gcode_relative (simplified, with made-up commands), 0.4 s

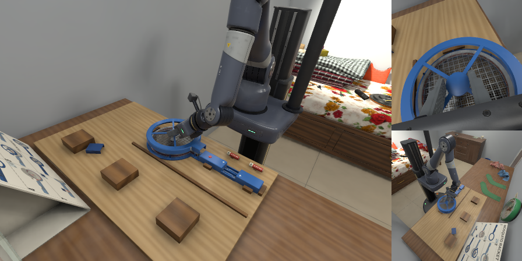R 400 -117 76, 4 -77 -63, -100 -5 0, 38. Camera 854 336 528, -65 -51 -57, -65 76 6

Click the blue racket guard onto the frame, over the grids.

G91 G1 X0.6 Y-2.2 Z-5.1 A0.4 B0.3 C-0.5 S28.5
